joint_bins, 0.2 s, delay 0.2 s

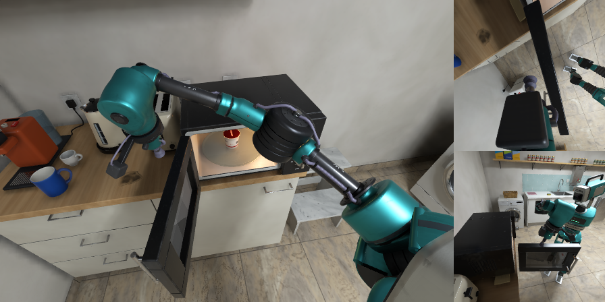R joints 130 13 -80 46 -107 109 -90, 570 -101 1166, 25 -24 -94, -86 -49 -10, 40. Torso joints 436. Camera 215 81 1492, 47 -57 -67, -80 -59 -5

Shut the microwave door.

122 139 121 158 135 128 148 255 127
